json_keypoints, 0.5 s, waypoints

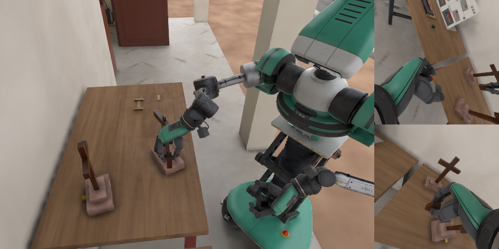R 640 -168 222, 11 3 -99, 82 -56 8, 13, tips 15 31 124, 24 59 125, 7 60 125, -10 43 56, -22 42 51. L 514 86 171, 37 -88 -30, -75 -47 47, 18, tips 17 -23 107, 17 -70 108, 6 -44 74, -10 -40 66, -21 -39 60. Base. Camera 953 309 855, -48 -59 -65, -77 63 0
{"right": {"points": [625.9, -171.4, 341.4, 625.8, -158.9, 220.9, 653.2, -177.5, 223.5], "thumb": [15.5, 31.2, 124.2], "index": [23.8, 59.0, 125.2], "middle": [6.7, 59.8, 124.8], "ring": [-10.0, 43.3, 55.5], "little": [-21.8, 41.9, 50.8]}, "left": {"points": [470.0, 191.6, 207.1, 499.6, 76.9, 179.9, 528.3, 95.0, 161.9], "thumb": [17.0, -23.3, 107.0], "index": [16.9, -69.9, 107.8], "middle": [6.3, -43.6, 73.8], "ring": [-9.6, -40.3, 65.7], "little": [-21.2, -39.1, 59.7]}, "base": [0.0, 0.0, 0.000]}

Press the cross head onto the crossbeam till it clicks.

{"right": {"points": [565.7, -285.9, 432.0, 567.5, -282.0, 311.6, 587.1, -287.4, 313.5], "thumb": [17.3, 45.3, 120.1], "index": [22.2, 52.2, 123.2], "middle": [6.2, 54.0, 122.2], "ring": [-10.3, 42.7, 55.6], "little": [-21.4, 41.9, 50.7]}, "left": {"points": [470.0, 191.6, 207.2, 499.6, 77.0, 179.9, 528.3, 95.1, 161.9], "thumb": [17.0, -22.8, 107.1], "index": [16.8, -70.3, 107.7], "middle": [6.3, -43.6, 73.9], "ring": [-9.7, -40.2, 65.6], "little": [-20.9, -39.2, 59.1]}, "base": [0.0, 0.1, 0.000]}
